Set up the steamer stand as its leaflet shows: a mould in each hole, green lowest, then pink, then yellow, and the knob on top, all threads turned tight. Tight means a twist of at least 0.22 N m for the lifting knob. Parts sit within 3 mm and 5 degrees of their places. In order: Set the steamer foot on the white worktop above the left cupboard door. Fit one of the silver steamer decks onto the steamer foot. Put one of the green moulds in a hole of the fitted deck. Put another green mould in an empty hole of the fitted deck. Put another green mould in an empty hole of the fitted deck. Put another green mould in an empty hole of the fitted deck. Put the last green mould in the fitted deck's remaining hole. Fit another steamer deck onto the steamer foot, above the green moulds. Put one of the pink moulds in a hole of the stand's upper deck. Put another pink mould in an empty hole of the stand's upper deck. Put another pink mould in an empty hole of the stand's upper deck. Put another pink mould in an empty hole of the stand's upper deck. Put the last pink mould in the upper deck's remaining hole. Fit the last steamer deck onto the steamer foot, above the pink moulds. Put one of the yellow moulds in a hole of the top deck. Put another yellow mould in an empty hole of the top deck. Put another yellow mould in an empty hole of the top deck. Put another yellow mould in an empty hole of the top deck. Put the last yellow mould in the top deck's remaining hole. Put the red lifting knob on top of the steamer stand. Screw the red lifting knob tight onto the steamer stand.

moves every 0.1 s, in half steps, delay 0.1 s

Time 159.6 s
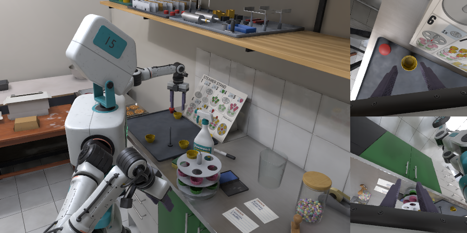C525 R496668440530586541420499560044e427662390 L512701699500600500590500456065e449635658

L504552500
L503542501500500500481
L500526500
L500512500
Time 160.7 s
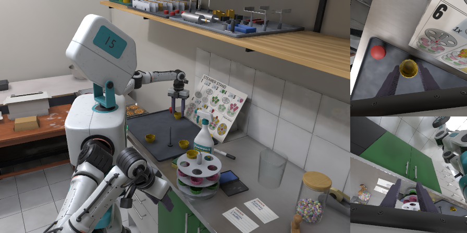C525 R496668440530586541420499560044e427662390 L513712698499600500590501456051e450639658

L497442477
L494438442e456480510
L489450413e445486512
L487458400
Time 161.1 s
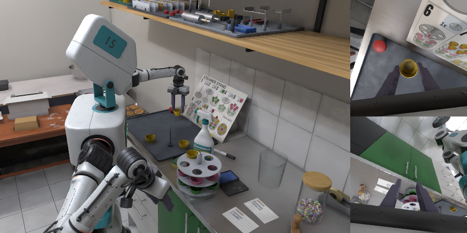C525 R496668440529587541420499560044e427662390 L512703692500600500590500456051e444636660

L487462396
L488460395
L487460396
L487460396
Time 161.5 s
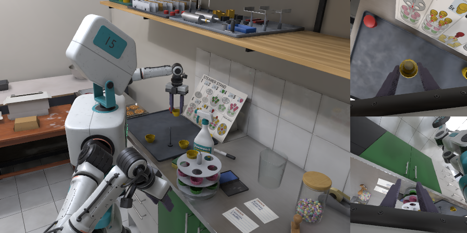C525 R496668440529587541420499560044e427662390 L509693670500600501590500456051e435636661

L488462395
L490464394e510482497
L491466391e518476495
L495468391
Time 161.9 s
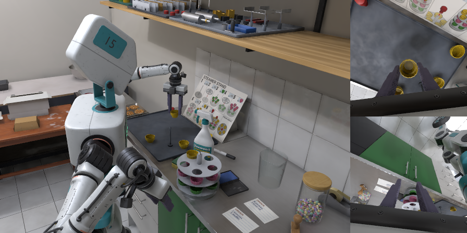C525 R496668440529587541420499560044e427662390 L507685647500600501590500456051e435634661

L499472389
L501474388
L503478389e550462480
L505482388
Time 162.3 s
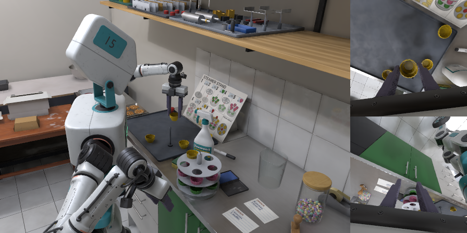C525 R496668440529587540420499560044e427662390 L506678624500600501590500456051e442629659

L509484386
L511488387
L512490389e567456452
L512492389
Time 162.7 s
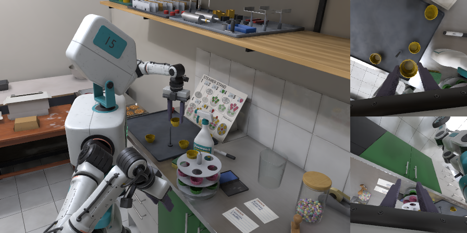C525 R496668440529587540420499560044e427662390 L508675599500600501590501456051e456620652

L514490388
L514492388
L512492389e562466425
L513490390e555466420
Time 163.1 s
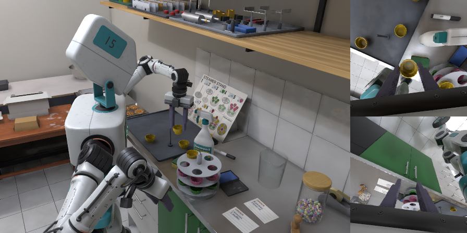C525 R496668440530587540420499560044e427662390 L510673575499600501590501456051e472612638

L513490390e552474415
L514490388e547480411
L512490389e543482406
L513490390e535486406
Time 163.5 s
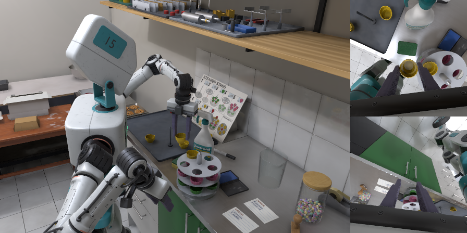C525 R496668440529587540420499560044e427662390 L513671550499600501590501456051e483605619

L513492393e528490405
L511494407e520496416
L509494429e513498436
L505496463
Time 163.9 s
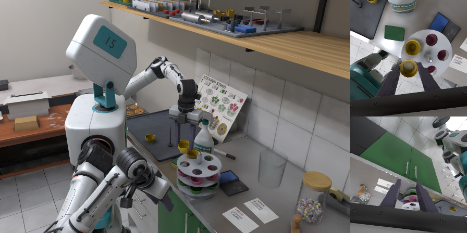C525 R496668440529587540420499560044e427662390 L516669527499600501590501456051e490603597

hold
L503500501
hold
L500504500
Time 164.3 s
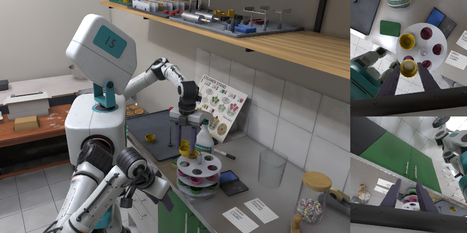C525 R496668441529587541420499560044e427662390 L516668523500600500590500456051e491603593

L498524501
L500546500
L500556500
L500554500e508516502
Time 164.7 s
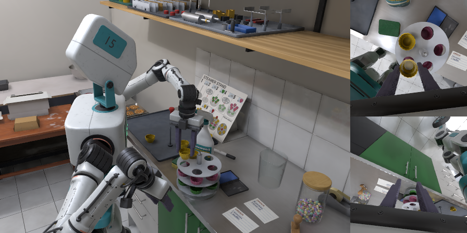C525 R496668440530587541420499560044e427662390 L516674523500600500590500456051e492605594

L500544500
L500532500500500500514
L500520500
hold
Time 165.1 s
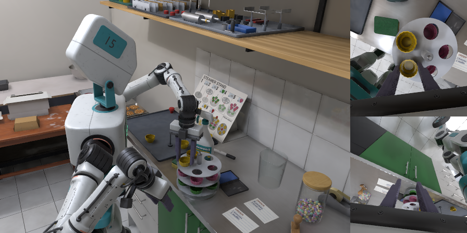C525 R496668440530586541420499560044e427662390 L516684523500600500590501456051e494609594

hold
hold
hold
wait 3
L492472507
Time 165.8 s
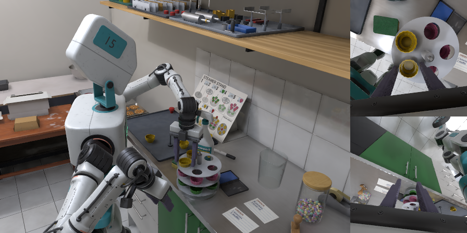C525 R496668440530587541420499560044e427662390 L516684522499600500590501456065e494609594

L480448518500498500500
L457460542498494501500
L437486564496492502500e468480579
L433502577496490502500e461486592
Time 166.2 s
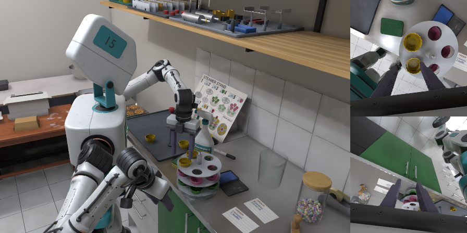C525 R496668440529586541420499560044e427662390 L511677527500600500591500458065e491606600

L437508584496490502500e458498595
L444514590497490504500e455510597
L450520593497490504500e450520597
L458526595497490504500e443530597
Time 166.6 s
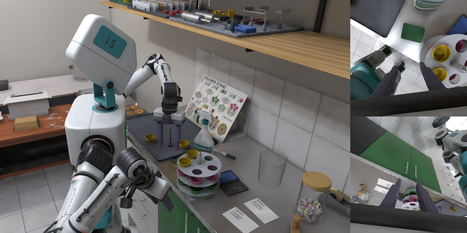C525 R496668440529586541420499560044e427662390 L498678545499600496594499465065e482605621

L466528596497492504500e436538596
L469528599497492504500e428544589
L469528599499490503500e419550585
L469530599499490503500e409556576
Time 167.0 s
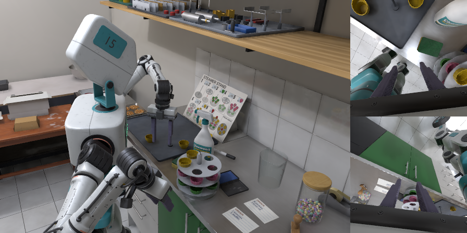C525 R496668440530586541420499560044e427662390 L490684566498600492596500472065e467613642

L468530597498492501500e400562568
L469528599498492501500e392566556
L469528599499492503500
L471528598499492503500
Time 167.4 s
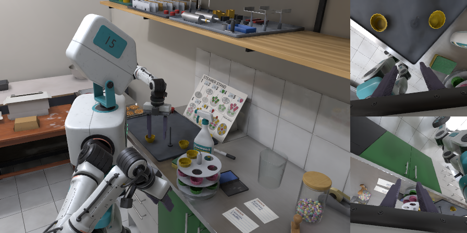C525 R496668440530586541420499560044e427662390 L483690588498599490598500478065e444627658

L469530599498490501500
L470530600498490501500
L471528598501492502500
L476524581501494502500
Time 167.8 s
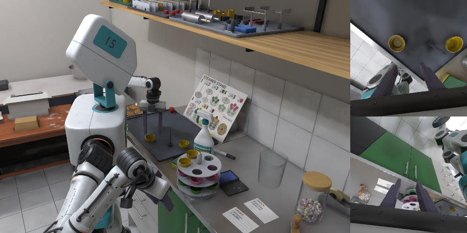C525 R496668441529586541420499560044e427662390 L476697609498599486599500485065e418644662

L482518562500494500500
L491510537e475522491
hold
hold
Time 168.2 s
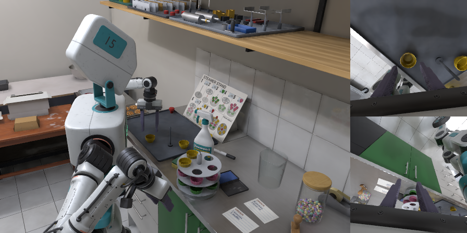C525 R496668441530586541420499560044e427662390 L472701622499599485599500489065e405652659

L500500500
L498504501
L501524502
L503544501
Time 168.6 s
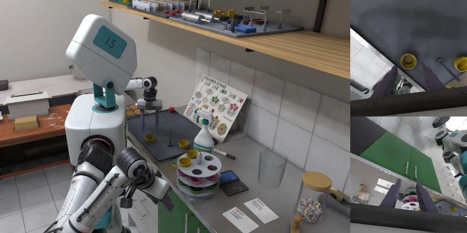C525 R496668440530587541420499560044e427662390 L472701623499599486599500489065e406652659

L500550500
L500542500500500500481
L500526500
L502510499
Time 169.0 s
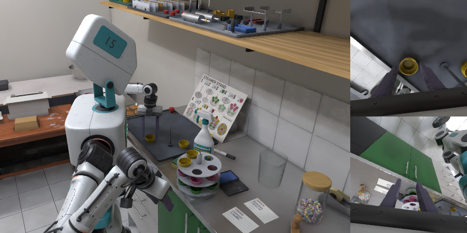C525 R496668440530587541420499560044e427662390 L472711623498599486599500489065e404652659

L500504500
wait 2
L500504500500500500493
L500504500500500500504
hold
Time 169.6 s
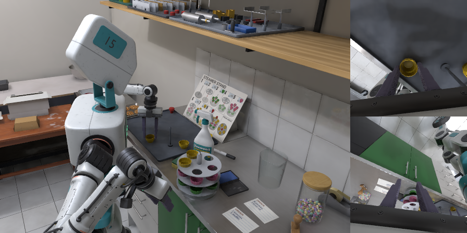C525 R496668440530586541420499560044e427662390 L473712623498599486599500489051e404652659

hold
L501470497
L504438491
L512422471
L519422447
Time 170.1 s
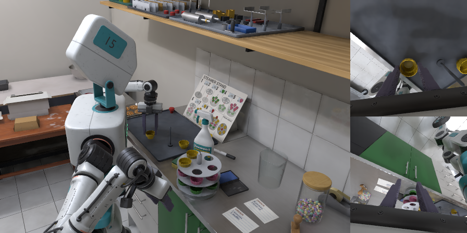C525 R496668441530587541420499560044e427662390 L473703621499599486599500490051e405651659

L528438426
L534456411
L535464406e601432498
L536464403e603424485
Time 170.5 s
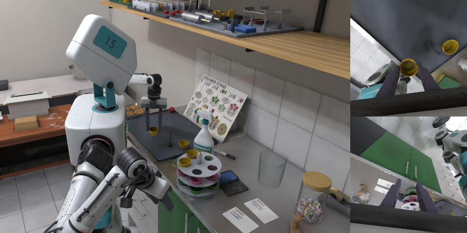C525 R496668440530587540420499560044e427662390 L480690604498599487599500489051e423641662

L536464403
L536466403
L536466403
L536466403e589436445
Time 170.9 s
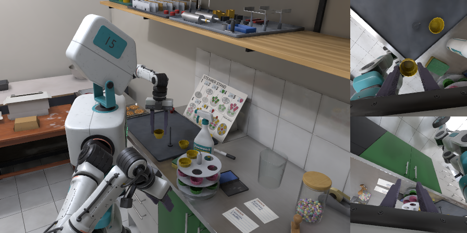C525 R496668440530587540420499560044e427662390 L487683583498599487599501489051e446624657

L537466405e581438436
L537466405e575448429
L537466405e568454424
L539466404e563458418
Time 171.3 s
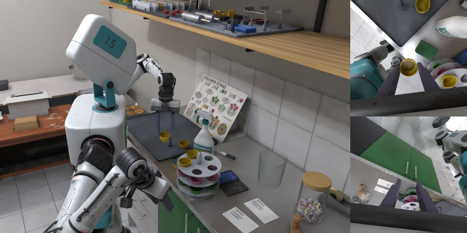C525 R496668440529587540420499560044e427662390 L495675562498599487599501489051e465611642

L539466404e557466417
L540470406e552472415
L545476407e548480412
L551482409e544488410
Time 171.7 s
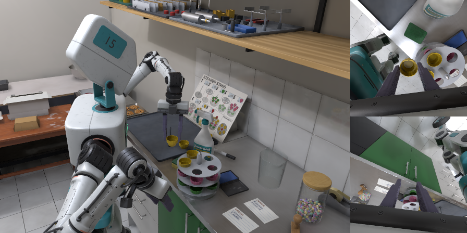C525 R496668440530587540420500560044e427662390 L504668541498599487599501489051e478603623

L556490410e539496408
L561496412e536502408
L569502417e534512407
L570508423e528518410
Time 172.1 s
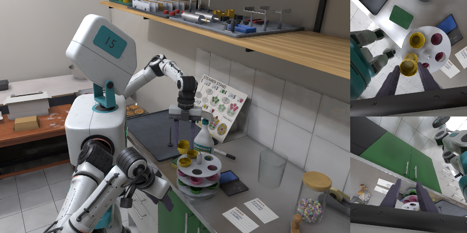C525 R496668440530587540420499560044e427662390 L516666521497599487599501489051e488601602

L561512437e523522424
L550510454e514518442
L529506478
L512502496
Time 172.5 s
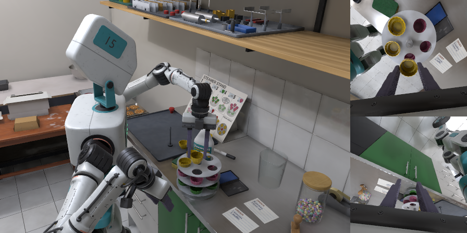C525 R496668440530587540420499560044e427662390 L528668509498599487599501489051e493606584

hold
hold
hold
hold
L500524500
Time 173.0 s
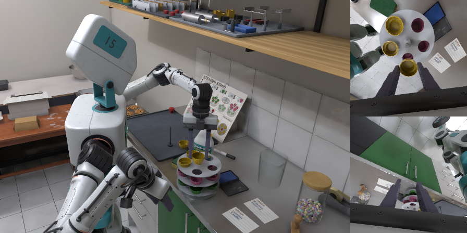C525 R496668440529587541420499560044e427662390 L528668509499599486599500489051e493606584

L499550498
L499558498
L500552500
L500544500e507514501
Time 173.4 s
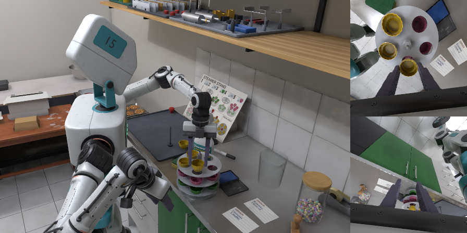C525 R496668440529587541420499560044e427662390 L528678508498599486599500489051e495610584

L500534500500500500514e504508500
L499520498
L500506500
hold
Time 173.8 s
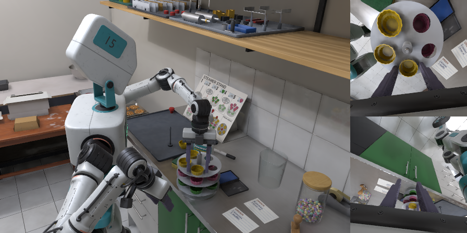C525 R496668440530587541420499560044e427662390 L528684508498599486599500489065e496612585

hold
hold
L491468505500498500500
L477440512500492500500
L448442530500482500500e474452539
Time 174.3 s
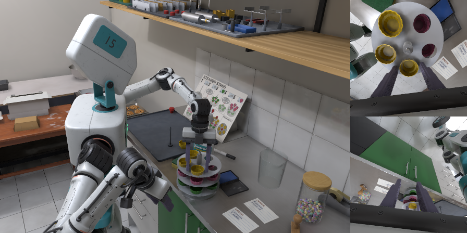C525 R496668440529587541420499560044e427662390 L528682509498599486600500490065e496611586

L424462548503474501500e464448563
L417476565503468501500e457452576
L424488578501464502500e454460582
L440502591502464504500e454474587
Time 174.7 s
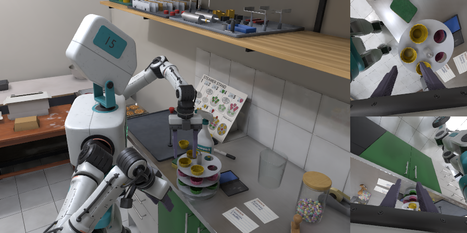C525 R496668440529586541420499560044e427662390 L513672518502599487600499508065e488600598

L458516603504466503500e455490588
L473526606504466503500e455502588
L483532607504466503500e455512586
L487534610504468503500e452518583
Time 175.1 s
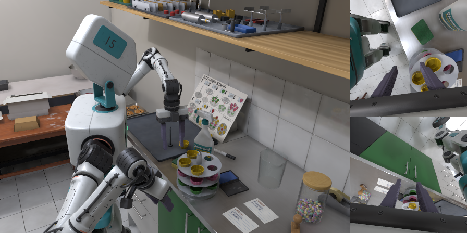C525 R496668440529586541420499560044e427662390 L503675540505599489594499535065e477597618

L488536609504468503500e448524580
L487536607504468503500e445530575
L490534608504468503500e442534570
L501536606505468504500e446538564
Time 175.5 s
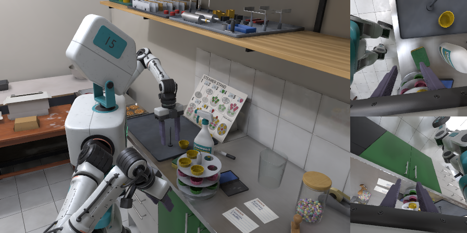C525 R496668440529586541420499560044e427662390 L501682564506599491582500557065e466603637

L512538605505468504500e453540553
L529540600505468504500e468538538
L545540596507468505500e487542527
L558542589508468507500e507544517
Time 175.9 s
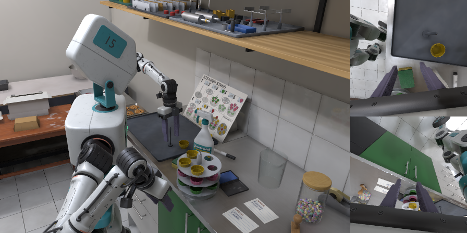C525 R496668441530586541420499560044e427662390 L503690586505600494566501575065e455612649

L563540582506470506500e516532505
L558534569505476504500e520520498
L546524552506482503500e521522497
L527514529504490503500e515518499
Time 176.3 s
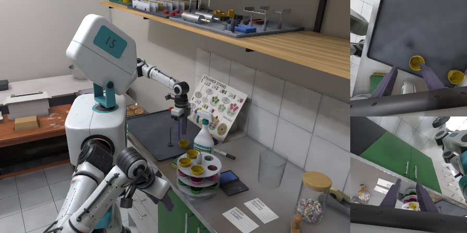C525 R496668441530587541420499560044e427662390 L515699604501600498548501588065e457619651

hold
hold
hold
hold
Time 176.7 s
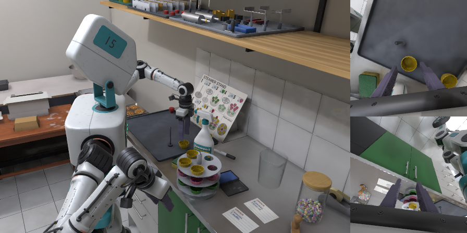C525 R496668440530586541420499560044e427662390 L519701608499600500544501590065e459622651

L503524501
L503548501
L503552501
L500542500500500500481
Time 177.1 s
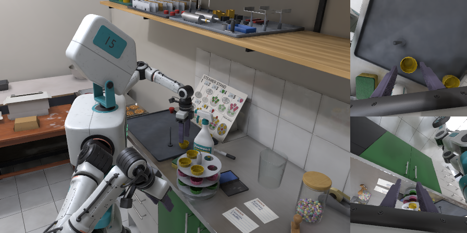C525 R496668440530587541420499560044e427662390 L519706608499600500544500590065e460623651

L500526500
L500512500
hold
L500500500
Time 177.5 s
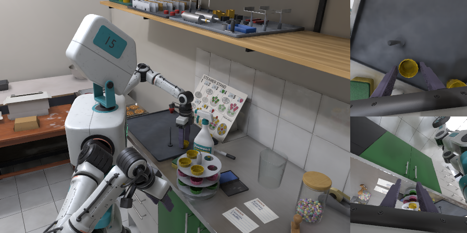C525 R496668440529587541420499560044e427662390 L519712608499600500544500590065e461626651

hold
hold
L500500500502500499493
hold
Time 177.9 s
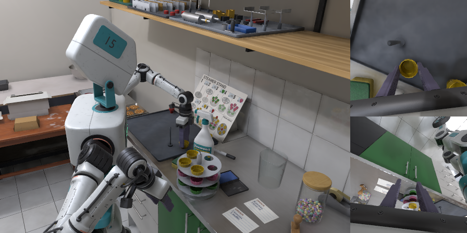C525 R496668440529587541420499560044e427662390 L519712608499600500544500590051e461626651

L500500500500500500500
hold
hold
L499468498
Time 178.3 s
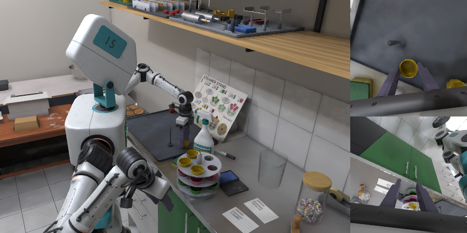C525 R496668440529587541420499560044e427662390 L519712608500600500544500590050e461626651

L498432496e487474500
L491412487e485464497
L482406476500498500500e487464493
L474410460e493464490
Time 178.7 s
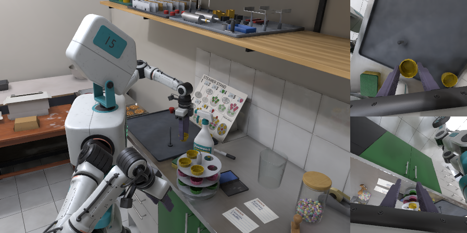C525 R496668440529587541420499560044e427662390 L518697606500600500544500590050e459621651

L466418446499498503500e499460485
L463430431499496503500
L469440421501494502500
L491452412500494500500
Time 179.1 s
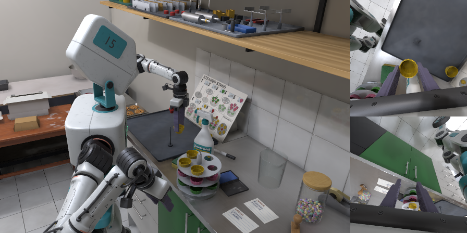C525 R496668441529587541420499560044e427662390 L511680593500600500541500591050e458613648

L515462406498494501500
L540476406498494501500e561462428
L556486410498494501500e564470420
L562490414497494499500e561482419
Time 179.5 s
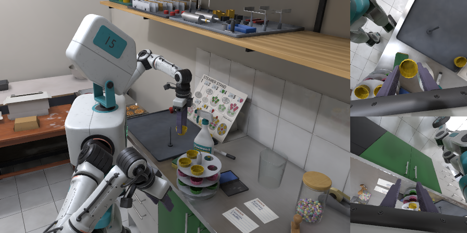C525 R496668440530587540420499560044e427662390 L515673573499600501537499593050e469603635

L563492416499494498500e557492417
L563492416499494498500e553496412
L565492415499494498500e549502410
L565490415498494496500e544508405
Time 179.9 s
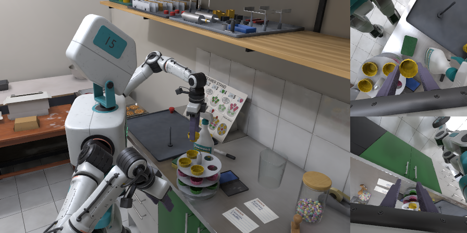C525 R496668440529587540420499560044e427662390 L529671554499600501532500595050e482601615

L564492417498494496500e537512405
L555494429499494498500
L542494448499496498500
L524498473
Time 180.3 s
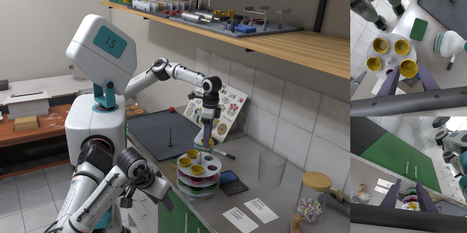C525 R496668440530587540420499560044e427662390 L541669536498600500528500596050e491603594

hold
hold
hold
hold
